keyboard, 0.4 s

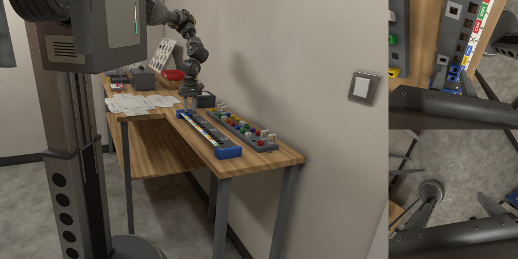R -160 32 310, 0 100 0, -24 0 -97, 110. L -9 410 1310, 0 100 0, -92 0 -40, 32. Base. Camera 479, 1 37 93, 100 -3 0

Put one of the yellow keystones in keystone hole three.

L> d45 r4 w40 q31
